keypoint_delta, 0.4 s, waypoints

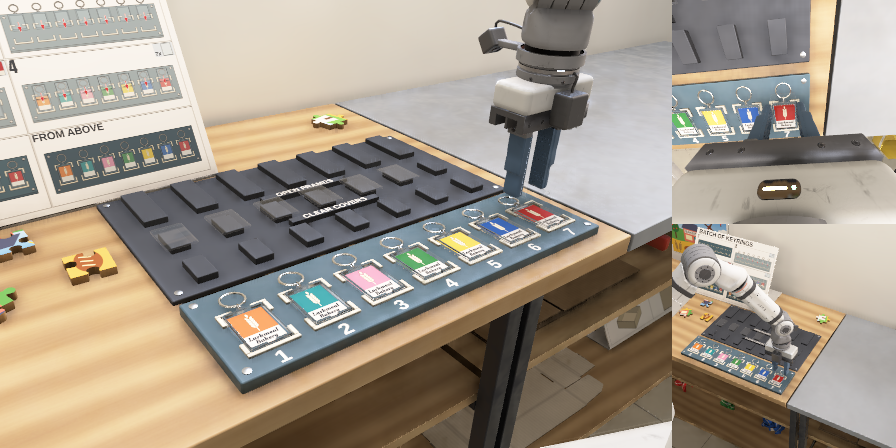R 229 282 642, 0 100 0, 82 0 58, 34. Camera 317, 1 47 88, 100 -2 0

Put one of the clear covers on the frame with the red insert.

R514510477508501505500499499
